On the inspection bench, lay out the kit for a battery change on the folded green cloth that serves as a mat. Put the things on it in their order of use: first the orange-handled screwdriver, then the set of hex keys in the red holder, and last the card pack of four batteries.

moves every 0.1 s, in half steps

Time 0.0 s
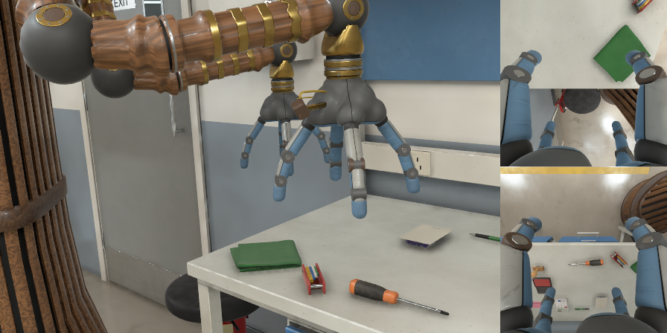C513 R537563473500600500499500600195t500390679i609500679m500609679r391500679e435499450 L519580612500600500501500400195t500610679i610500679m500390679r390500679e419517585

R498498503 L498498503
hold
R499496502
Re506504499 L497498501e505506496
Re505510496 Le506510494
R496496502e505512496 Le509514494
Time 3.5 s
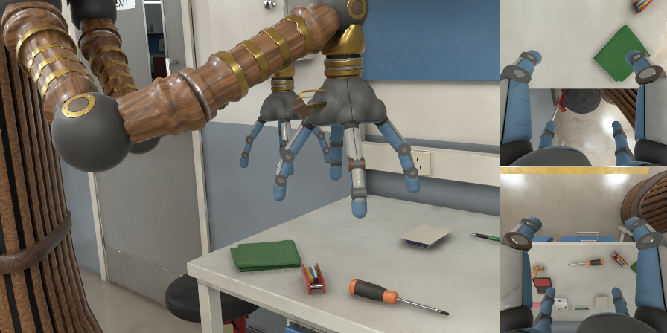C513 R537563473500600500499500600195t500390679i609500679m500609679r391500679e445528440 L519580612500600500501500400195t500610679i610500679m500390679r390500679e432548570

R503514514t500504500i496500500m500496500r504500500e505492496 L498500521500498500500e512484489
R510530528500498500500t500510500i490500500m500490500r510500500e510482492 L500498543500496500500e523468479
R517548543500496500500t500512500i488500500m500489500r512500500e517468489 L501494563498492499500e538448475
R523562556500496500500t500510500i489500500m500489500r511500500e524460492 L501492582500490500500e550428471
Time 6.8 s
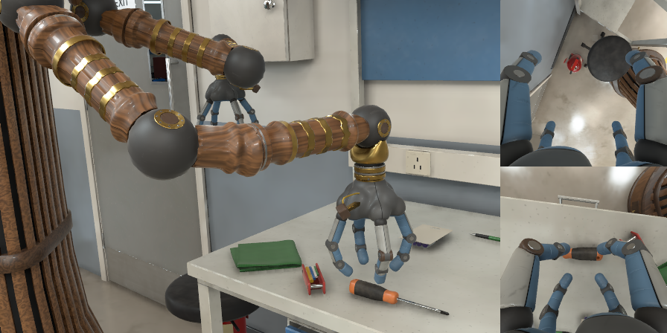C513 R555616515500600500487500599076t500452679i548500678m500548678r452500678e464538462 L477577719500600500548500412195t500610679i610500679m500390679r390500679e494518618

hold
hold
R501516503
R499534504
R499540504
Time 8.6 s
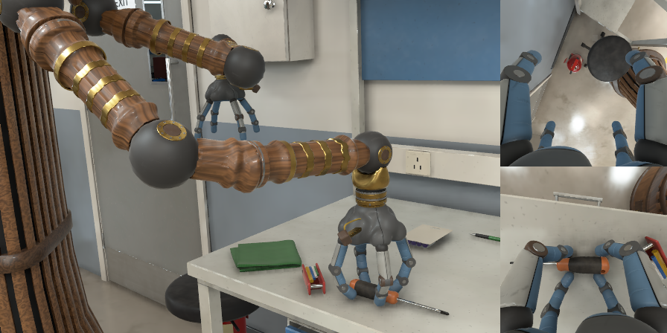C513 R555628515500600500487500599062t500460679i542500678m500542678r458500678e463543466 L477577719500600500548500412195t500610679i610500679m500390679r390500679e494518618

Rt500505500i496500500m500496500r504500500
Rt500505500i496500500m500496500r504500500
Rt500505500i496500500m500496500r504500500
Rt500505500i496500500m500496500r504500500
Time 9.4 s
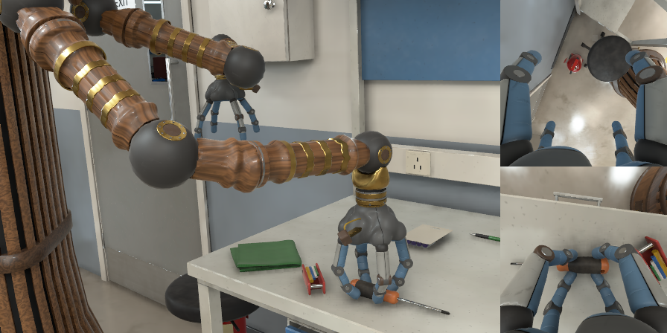C513 R555628515500600500487500599046t500470679i535500679m500536679r466500679e463543466 L477577719500600500548500412195t500610679i610500679m500390679r390500679e494518618

R497496501t500509496i488500495m500487495r511500495
R497486501t500517491i477500488m500475488r523500488
R497470501t500522488i469500483m501468483r531500483
R496452502i473502485r529498484
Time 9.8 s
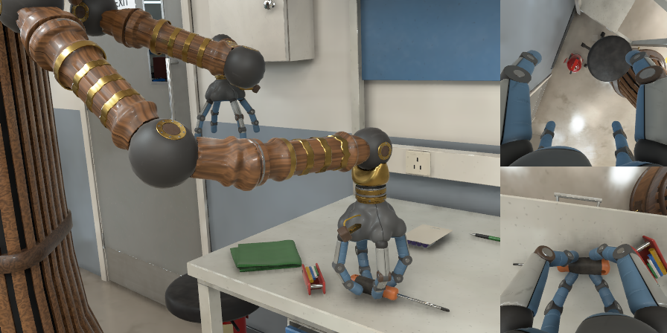C513 R555625514500600500487500599037t500474678i529497676m498531677r469502677e463542465 L477577719500600500548500412195t500610679i610500679m500390679r390500679e494518618

R494438506500498500500i476505487m503473486r528496485
R479424517500488500500i478507488e506472480
R461420529500478500500r527495485e502472475
R440438547500474500500i478508488r527494485e493488481
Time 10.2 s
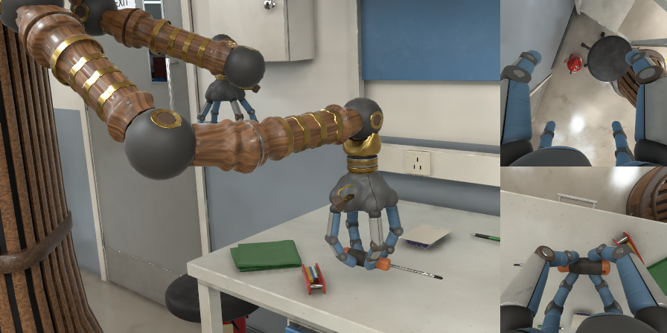C513 R551610518501600500479500598037t500474677i528496676m498531677r469503677e463537460 L477577719500600500548500412195t500610679i610500679m500390679r390500679e494518618

R424462560500474500500e488502489
R414482568501472503500
R414494568501472503500
R414500568501472503500i478509489m504473486r528493485
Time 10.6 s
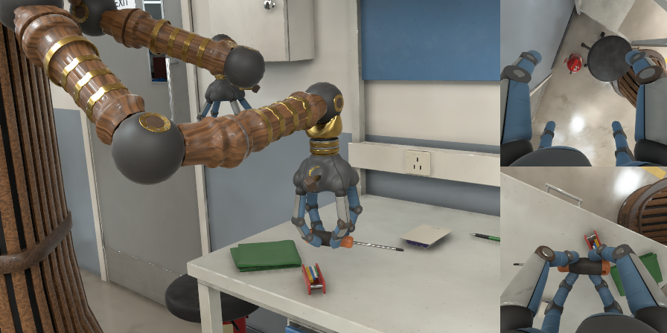C513 R533605531501600500459500591037t500474677i528497676m498531677r469502677e459539458 L477577719500600500548500412195t500610679i610500679m500390679r390500679e494518618

R413502569501472503500
R411500568499472502500
R412500567500472500500i478510488m505473485r528492484
R414502568502472501500
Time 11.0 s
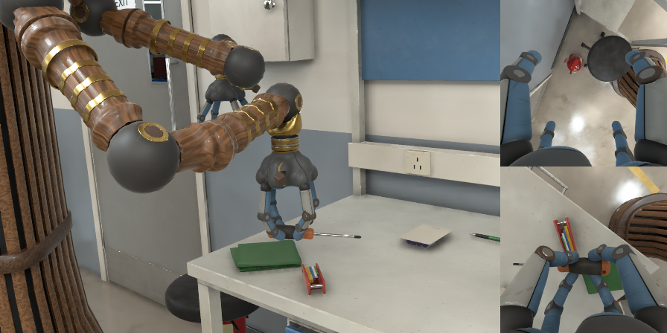C513 R514605546501600500441501580037t500474677i528497676m497531677r469502677e456543459 L477577719500600500548500412195t500610679i610500679m500390679r390500679e494518618

R415506566501474503500
R424514560501476503500t499519489i478511488r528491484
R433522554502478501500
R447526539500486500500
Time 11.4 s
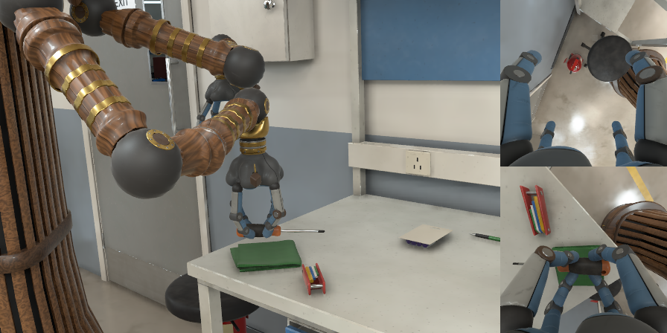C513 R497609559500600500427500568037t500474677i528498676m497531677r469502677e457546463 L477577720500600500548500412195t500610679i610500679m500390679r390500679e494518618

R464524524500494500500t499519489i478512488m507473485r528490484
R482512512
R495502504
hold
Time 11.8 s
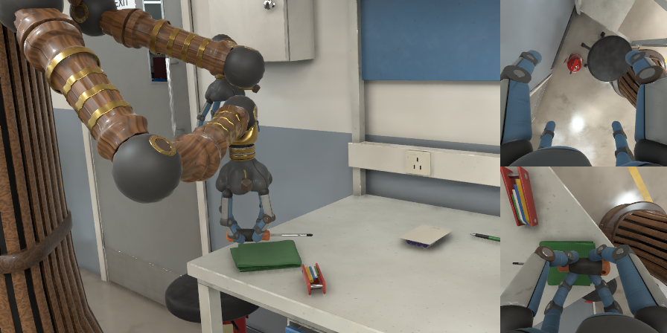C513 R493612562500600500425500566037t500474677i528498676m497531677r469501677e457548465 L477577720500600500548500412195t500610679i610500679m500390679r390500679e494518618

Rt499519489i478513488r528489484
hold
hold
R498518499500498500500t499519489i479514488m508473486r528489484
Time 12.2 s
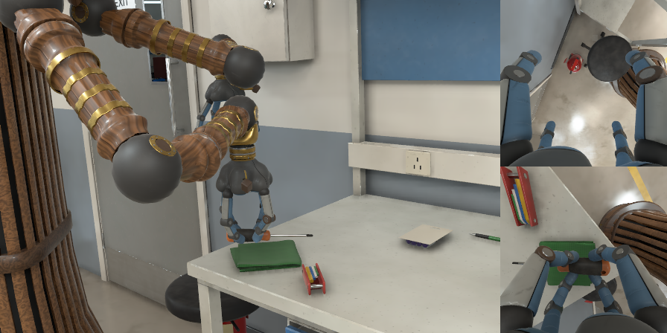C513 R493612562500600500425500566037t500474677i528498676m497531677r469501677e457548465 L477577720500600500548500412195t500610679i610500679m500390679r390500679e494518618

R500536500t499519489
R497540501500498500500t499519489r528488484
R497536501t499519489i479515488m509473485
R498530499t498519489
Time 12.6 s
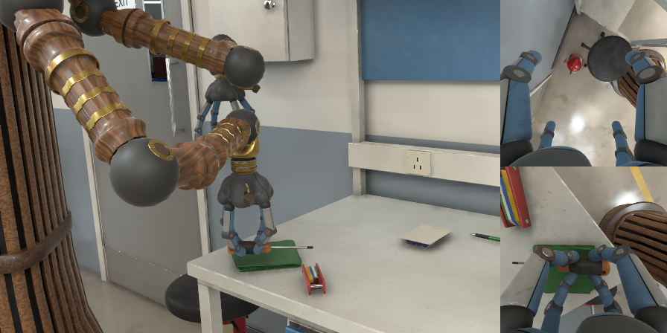C513 R493621562500600500424500565037t500474677i528498676m497531677r469501677e455550465 L477577720500600500548500412195t500610679i610500679m500390679r390500679e494518618

R500520500t498519489
R497508501t498519489r528487484
R497500501t498519489m510473485
Rt498519489i479516488
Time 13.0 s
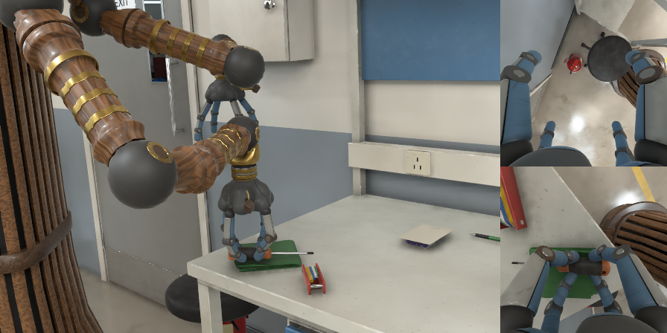C513 R493623562500600500424500565037t500474677i528498676m497531677r469501677e454550465 L477577720500600500548500412195t500610679i610500679m500390679r390500679e494518618

R498500499500498500500t498519489
Rt498519489
Rt498519489m511472485r528486484
Rt499514492i483508491m504479489r523494488
R499498502t500505498i494504498m503492497r508496497
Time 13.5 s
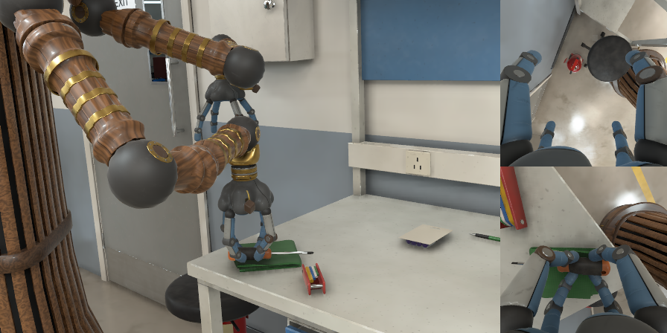C513 R493623562500600500423500564037t500474677i528498676m497531677r469501677e454550465 L477577720500600500548500412195t500610679i610500679m500390679r390500679e494518618

R499496502t500499500i501500500m500501500r499500500
Rt500499500
R497496501t500498500i502501500m501502500r499499500
Rt500498500i503502500m501502500r499499500
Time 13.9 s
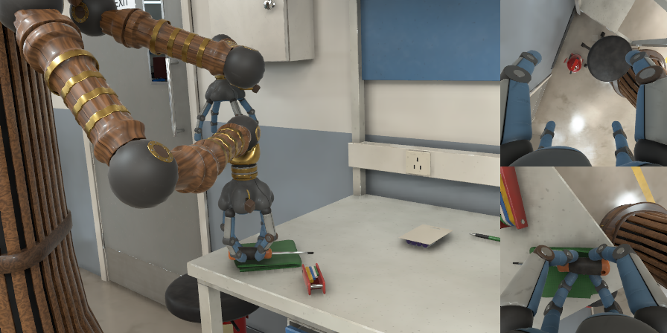C513 R493623562500600500423500564042t500472678i530497677m496533677r467502678e455550465 L477577720500600500548500412195t500610679i610500679m500390679r390500679e494518618

R498496499t500492500i507502501m502506500r495499500
R498496499t500483500i516502501m503514501r486498500
Rt500483501i518502502m503516501r484498501
Ri511501501m502511501r489499501
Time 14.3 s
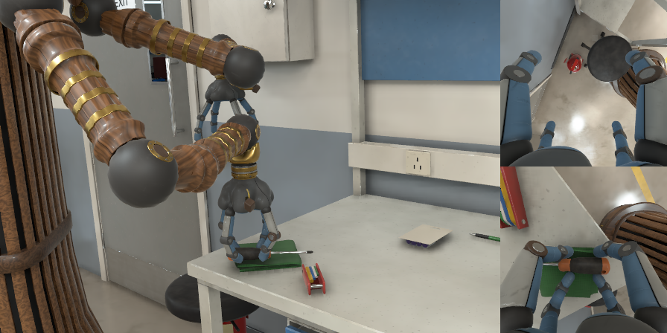C513 R493623562500600500423500564069t500457678i543499678m499545678r456500678e455550465 L477577720500600500548500412195t500610679i610500679m500390679r390500679e494518618

Rm501503501r497500501
hold
Rr501500500
hold
R498500499
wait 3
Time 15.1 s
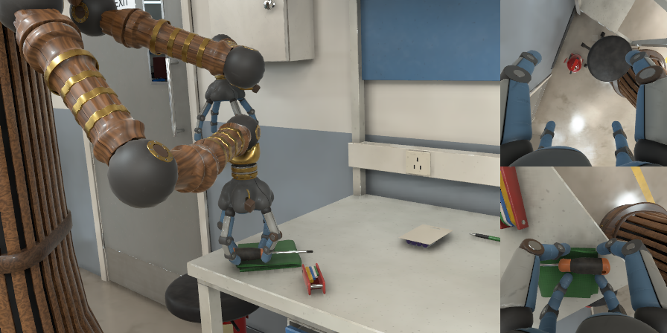C513 R493623562500600500423500564076t500452679i547500678m500548679r453500679e455550465 L477577720500600500548500412195t500610679i610500679m500390679r390500679e494518618

R497482501t500498500i502500501m500502500r498500501
R500462500r498500501
R506446494r498500500
R516438487i501500500
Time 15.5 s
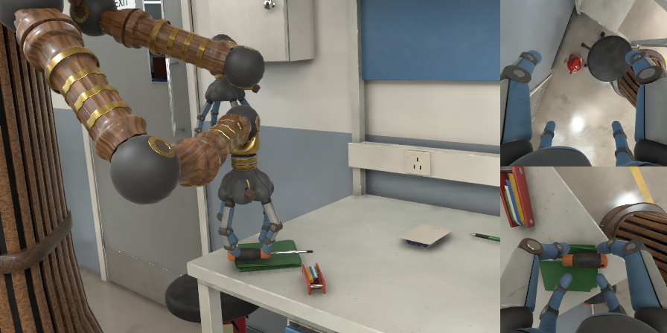C513 R494616561500600500423500564079t500451679i549500679m500550679r451500679e456548464 L477577720500600500548500412195t500610679i610500679m500390679r390500679e494518618

R536444471500502500500
R554456455
R565474445500502500500
R572490442500502500500
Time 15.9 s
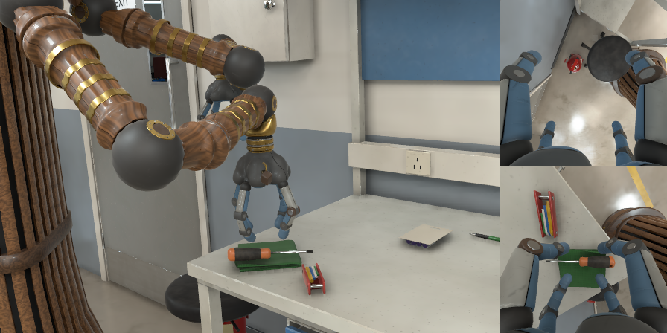C513 R505606552500600500424500565080t500451679i549500679m500550679r451500679e458541459 L477577720500600500548500412195t500610679i610500679m500390679r390500679e494518618

R572504442500502500500
R569512443498504499500
R562526447
R554536455
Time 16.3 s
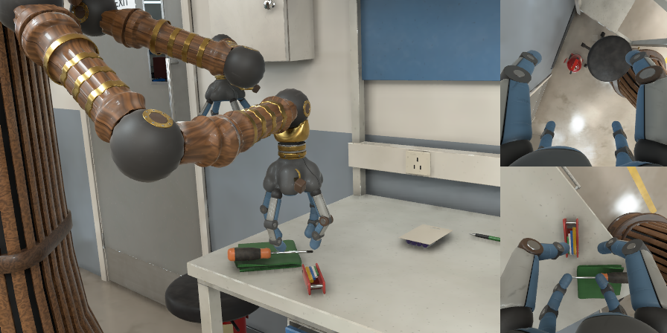C513 R521609540499600500425500567080t500451679i549500679m500550679r451500679e459537456 L477577719500600500548500412195t500610679i610500679m500390679r390500679e494518618

R538540468
R525536481
R510520492
hold
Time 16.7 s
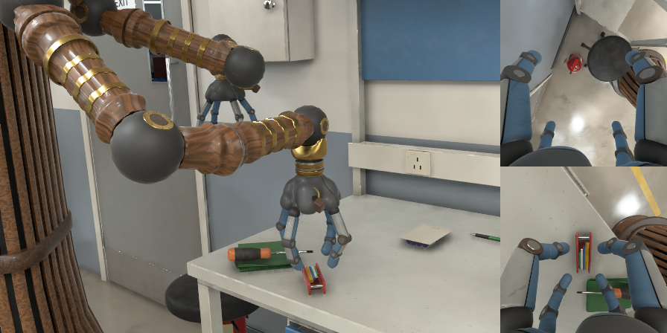C513 R527617535499600500426500567080t500451679i549500679m500550679r451500679e459538457 L477577719500600500548500412195t500610679i610500679m500390679r390500679e494518618

hold
hold
hold
hold
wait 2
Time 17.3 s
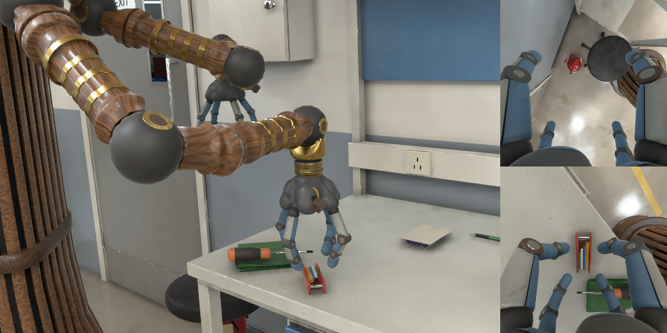C513 R527617535500600500425500567080t500451679i549500679m500550679r451500679e459538457 L477577719500600500548500412195t500610679i610500679m500390679r390500679e494518618

R498516503500502500500
R498534503
R497540501501502498500
R498536499501502498500
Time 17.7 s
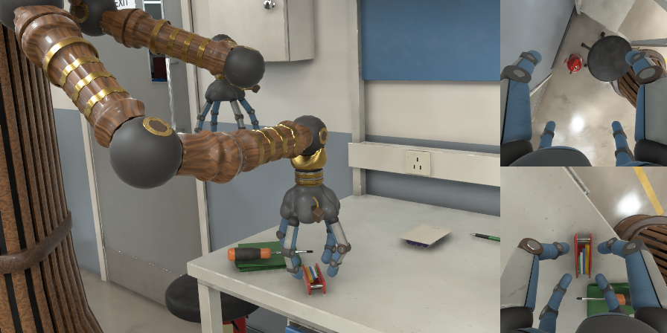C513 R527623535500600500426500568080t500451679i549500679m500550679r451500679e457541458 L477577719500600500548500412195t500610679i610500679m500390679r390500679e494518618

R498528499
R497520501
hold
R499500502
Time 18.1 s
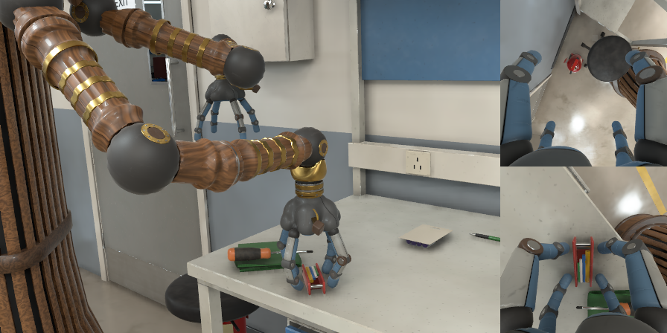C513 R527628535500600500427500568080t500451679i549500679m500550679r451500679e456543459 L477577719500600500548500412195t500610679i610500679m500390679r390500679e494518618

R499498502
hold
Rt500503500i497500500m500496500r503500500
R497500501t500505500i494500500m500494500r505500500
R499502502t500505500
R499502502t500505500i494500500m500494500r505500500
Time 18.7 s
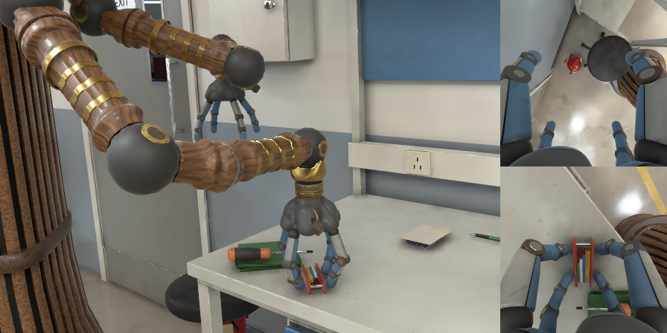C513 R527628535500600500427500568071t500455679i545500679m500545679r454500679e457543459 L477577719500600500548500412195t500610679i610500679m500390679r390500679e494518618

R499502502t500505500i494500500m500494500r505500500
Rt500505500i494500500m500494500r505500500
Rt500505500i494500500m500494500r505500500
Rt500505500i494500500m500494500r505500500
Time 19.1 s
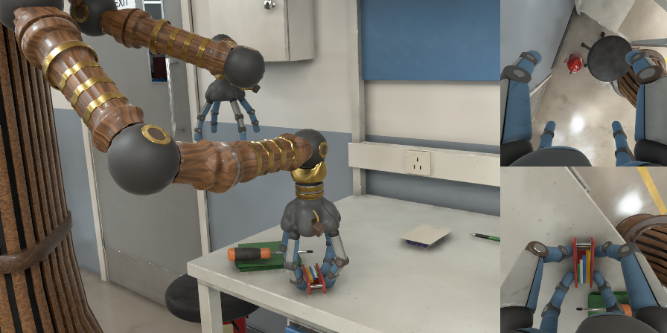C513 R527629535500600500427500568058t500461679i538500679m500539679r460500679e457543460 L477577719500600500548500412195t500610679i610500679m500390679r390500679e494518618

Rt500505500i494500500m500494500r505500500
Rt500501499i498500499m500497499r501500499
Rt500509496i486499494m500486494r513500495
Rt500518491i474499486m500474486r526501487
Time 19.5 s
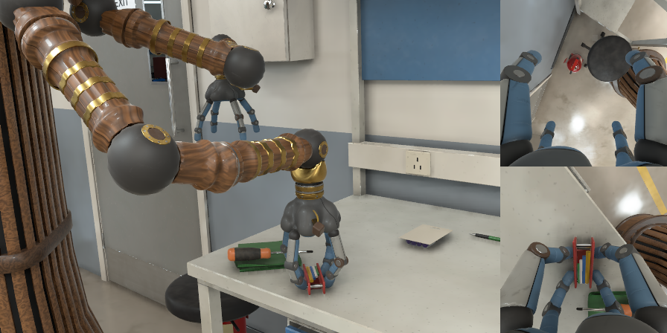C513 R527629535500600500427500568052t500463679i536501679m500535679r462499679e457543460 L477577719500600500548500412195t500610679i610500679m500390679r390500679e494518618

Rt500524488i466498481m499467481r534501482
Ri468495482m496471484r530504484
Ri471490484m492474486r525509487
Ri474487486m491476487r523512488
Ri474485485r523513488
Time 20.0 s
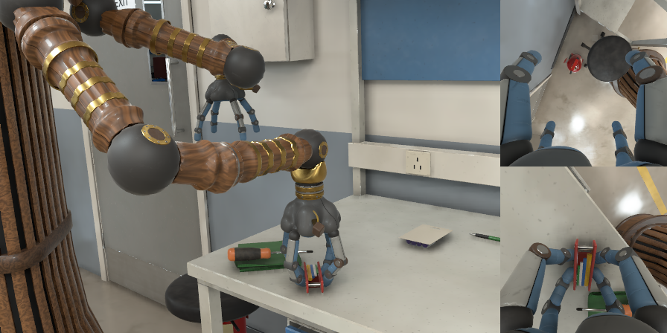C513 R527629535500600500427500568041t500468677i529507676m505528675r471493675e457543460 L477577719500600500548500412195t500610679i610500679m500390679r390500679e494518618

Rt500520490i474484485m490476487r523514488
R498496499i474483485m489476487r523515488
Ri474482485r523516487
Ri474481485m488476487r523517487
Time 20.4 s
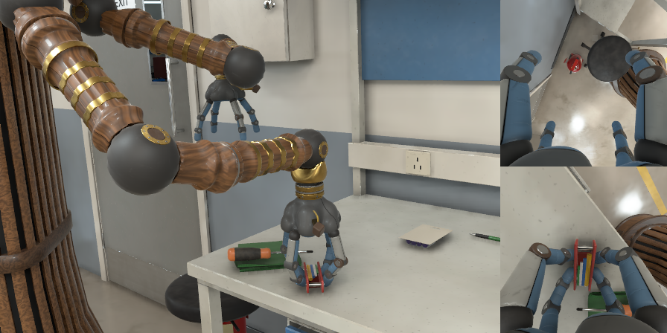C513 R527629535500600500427500568041t500468677i529507676m505528676r471494675e456543459 L477577719500600500548500412195t500610679i610500679m500390679r390500679e494518618

Ri474479485r523518487
hold
R499490502i473477484m486476487r524519487
R499480502t501520490r524520487
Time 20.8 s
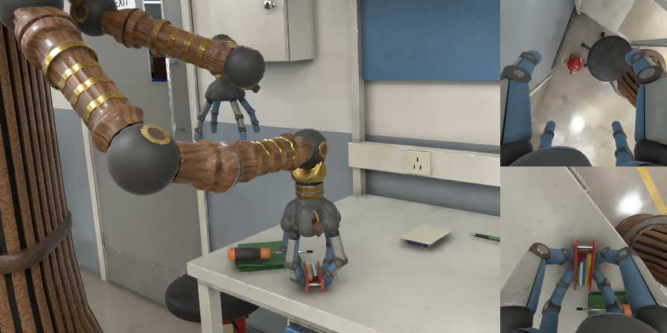C513 R527628535500600500427500568041t500468677i530506676m505529676r471494675e457543459 L477577719500600500548500412195t500610679i610500679m500390679r390500679e494518618

R497466501t501520489m485476486r524521486
R496450502
R492434509t501520489m484476486r524522485
R481422521500498500500
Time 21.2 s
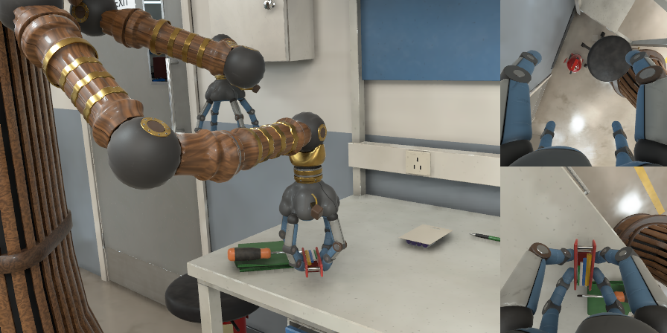C513 R527618536501600500427500568041t500468677i530506676m505529676r471494675e458540457 L477577719500600500548500412195t500610679i610500679m500390679r390500679e494518618

R467426538t501520489m482475486e522478500
R451442559
R441464571
R435484577499498502500
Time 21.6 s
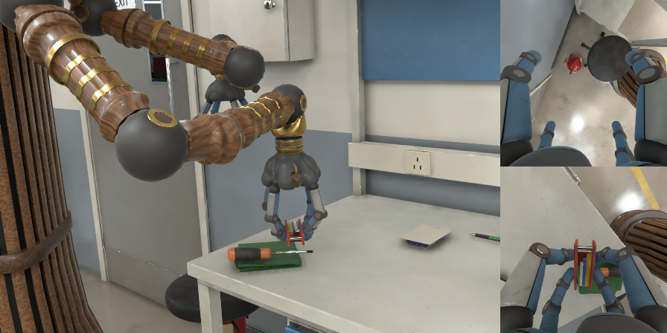C513 R517605547501600500426501567041t500468677i530506676m505529676r470495675e461538459 L477577719500600500548500412195t500610679i610500679m500390679r390500679e494518618

R433496578t501520489i474477484m480475485r524522485
R432498580t501520489
R433500578502498501500t501520489m479475485
R433506578t501520489
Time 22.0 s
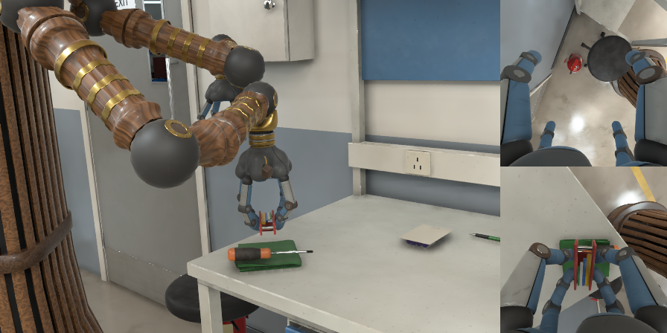C513 R502605564501600500425500567041t500468677i530507676m505529676r470495675e464544468 L477577720500600500548500412195t500610679i610500679m500390679r390500679e494518618

R437512573t502520489
R444518566t502520489m478475485
R457524550t502520489
R468526534t502520489
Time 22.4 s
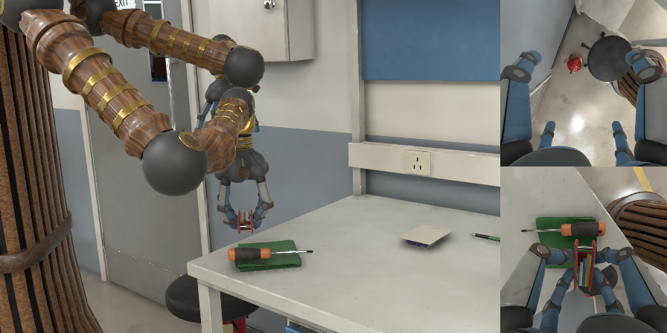C513 R490610579500600500425500566041t500468677i530507676m505529676r470494675e466550478 L477577720500600500548500412195t500610679i610500679m500390679r390500679e494518618

R481518518t502520489
R490506508t502520489
Rt502520489
Rt502520489
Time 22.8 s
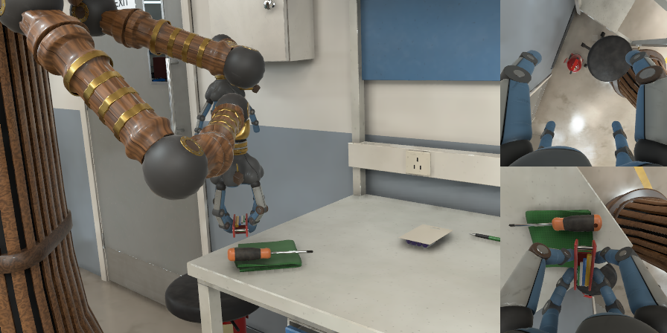C513 R488612581500600500425500566041t500468677i530507676m505529676r470494675e465552480 L477577720500600500548500412195t500610679i610500679m500390679r390500679e494518618

Rt502520489
Rt502520489
Rt502520489
R498500499t502520489
Rt502520489
Rt502520489i473477484
Rt502521489
Rt502521489
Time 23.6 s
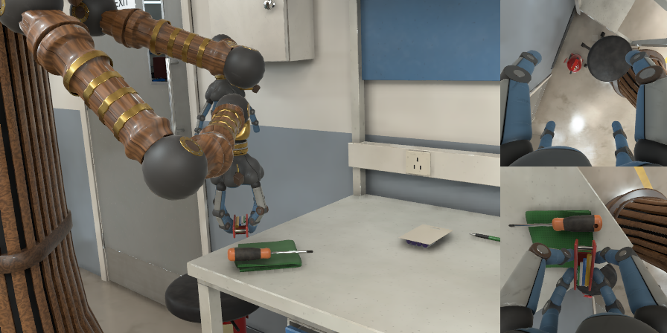C513 R488612581500600500425500566041t500468677i529507676m505529676r470494675e465552480 L477577720500600500548500412195t500610679i610500679m500390679r390500679e494518618

R497500501500498500500t502521489
R496516502500494500500t502521489
R497534505500490500500t502521489r524523486
R497540505500490500500t502521489
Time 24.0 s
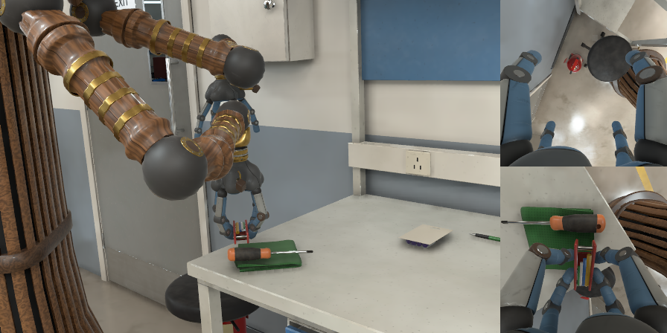C513 R488618582500600500422500562041t500468677i529507676m504529676r470494676e465552480 L477577720500600500548500412195t500610679i610500679m500390679r390500679e494518618

R496538502500492500500t502521489
R497528501t502521489
R498520499t502521489 L497498501
R498508499t502521489
